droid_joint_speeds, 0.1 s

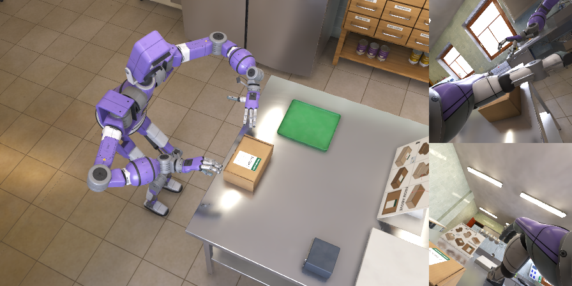R joints 110 79 -106 133 -40 -47 118, 542 -213 192, 84 20 -50, 49 12 86, 70, tips 15 4 125, 21 89 126, 4 89 126, -13 89 122. L joints 102 60 -77 92 129 -50 -58, 544 162 117, 12 -34 -93, -30 88 -37, 96, tips 122 -1 32, 29 -147 92, -1 -148 107, -16 -141 100. Torso joints 423. Base. Camera 986 -1029 1753, -27 50 -82, 90 43 -3

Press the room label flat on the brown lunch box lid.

done
